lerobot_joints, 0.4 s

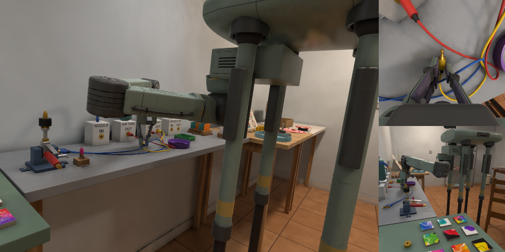R joints -73 92 81 135 88 86 149, 601 9 29, 16 -10 -98, -52 -85 0, 14. Torso joints 620. Base. Camera -146 640 259, 61 -78 -14, -77 -63 9
{"j1.pos": -72.9, "j2.pos": 91.7, "j3.pos": 81.1, "j4.pos": 134.8, "j5.pos": 87.9, "j6.pos": 86.0, "j7.pos": 149.1, "grip.pos": 11, "t1.pos": 619.6, "forward.pos": 0.0, "left.pos": 0.0, "turn_left.pos": 0.0}

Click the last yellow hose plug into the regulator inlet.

{"j1.pos": -64.9, "j2.pos": 98.8, "j3.pos": 72.8, "j4.pos": 134.1, "j5.pos": 83.6, "j6.pos": 87.6, "j7.pos": 134.9, "grip.pos": 0, "t1.pos": 619.6, "forward.pos": 0.1, "left.pos": 0.0, "turn_left.pos": 0.0}
